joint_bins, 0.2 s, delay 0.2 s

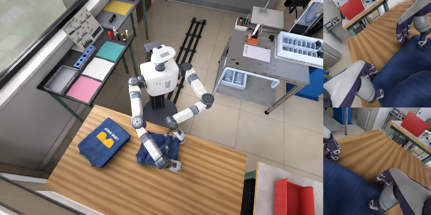R joints 84 14 -80 30 108 -71 -45, 725 -120 20, -16 1 -99, 51 86 -7, 50, tips 16 15 124, 21 78 125, 4 81 125, -13 76 122, -28 78 109. L joints 90 8 -96 91 58 -97 127, 562 -34 19, 4 -15 -99, -76 -65 7, 36, tips 16 -24 123, 21 -74 125, 4 -77 125, -13 -76 122, -27 -78 110. Torso joints 551. Base. Camera 900 -277 1333, -45 15 -88, 33 94 -1

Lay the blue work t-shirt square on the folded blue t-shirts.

128 128 128 128 128 128 128 82 128 129 128 128 127 128 128 128 128 128 127 128 128 127 128 128 128 128 128 128 128 128 127 128 128 128 128 128 128 128 128 128 128 128 128 128 128 128 128 128 128 128
